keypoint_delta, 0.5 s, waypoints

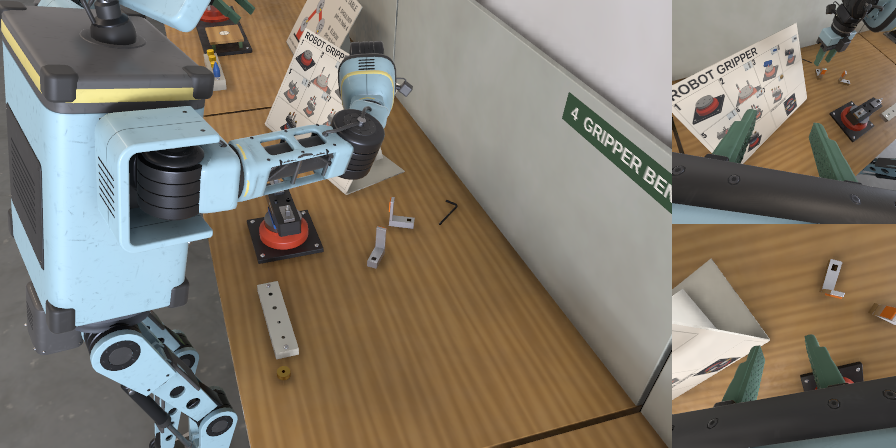R 83 767 1253, 7 100 -1, 25 -3 -97, 46. L -229 569 1539, 75 57 -33, -41 0 -91, 60. Base. Camera 938, 0 63 78, 100 -1 0

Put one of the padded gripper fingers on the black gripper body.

R494588429624470487565474476 L500500500500499500500500500 B500500500
